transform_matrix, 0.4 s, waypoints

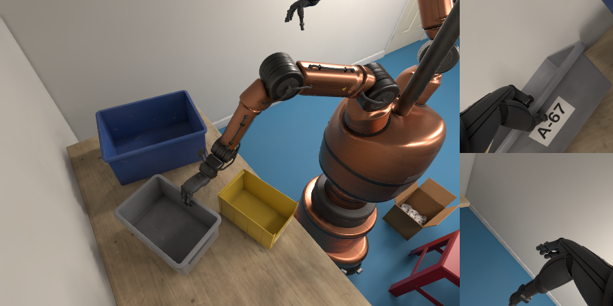R 539 27 1253, 0 0 -100, 100 0 0, 81, tips 13 -10 103, 18 89 104, 3 90 105, -11 90 102. L 166 775 975, -8 36 -93, 20 -91 -37, 0, tips 13 -33 104, 18 -43 105, 2 -41 104, -11 -39 102. Camera -309 905 1759, 55 -35 -75, -54 -84 0
right matrix: -0.001 1.000 0.000 0.539 1.000 0.001 -0.001 0.027 -0.001 0.000 -1.000 1.253; gripper: 0.081; thumb: 0.013 -0.010 0.103; index: 0.018 0.089 0.104; middle: 0.003 0.090 0.105; ring: -0.011 0.090 0.102
left matrix: 0.977 0.199 -0.075 0.166 0.213 -0.906 0.365 0.775 0.005 -0.372 -0.928 0.975; gripper: 0.000; thumb: 0.013 -0.033 0.104; index: 0.018 -0.043 0.105; middle: 0.002 -0.041 0.104; ring: -0.011 -0.039 0.102

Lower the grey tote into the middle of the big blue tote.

right matrix: -0.001 1.000 -0.001 0.538 1.000 0.001 0.000 0.027 0.000 -0.001 -1.000 1.253
left matrix: 0.891 0.420 -0.174 0.204 0.455 -0.819 0.349 0.793 0.005 -0.390 -0.921 0.979; thumb: 0.019 -0.074 0.074; index: 0.015 -0.016 0.089; middle: 0.005 -0.034 0.098; ring: -0.009 -0.032 0.098
